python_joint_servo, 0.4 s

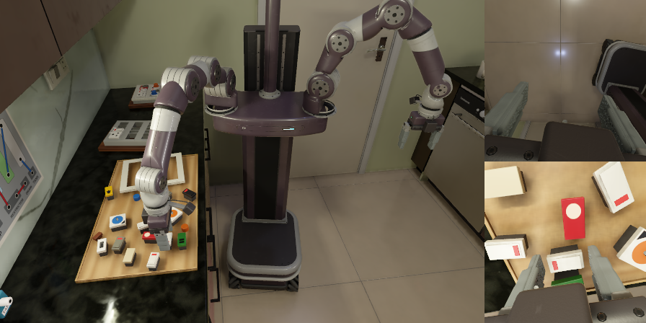R joints 13 57 12 64 -1 47 70, 562 -303 45, -1 -1 -100, -99 -14 1, 59. L joints 71 15 29 102 0 35 -71, 181 526 137, 0 0 -100, 0 -100 0, 94. Torso joints 756. Base. Camera 1131 -27 770, -79 -6 -61, -6 100 -2
right.servo_j([0.221, 0.995, 0.214, 1.115, -0.012, 0.825, 1.221])
right.gripper.move(0.059)
left.servo_j([1.231, 0.256, 0.502, 1.776, 0.000, 0.608, -1.231])
left.gripper.move(0.094)
torso.move(0.756)
base.move(0.000, 0.000, 0.000)

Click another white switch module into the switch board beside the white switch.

right.servo_j([0.224, 0.991, 0.216, 1.119, -0.005, 0.818, 1.212])
right.gripper.move(0.034)
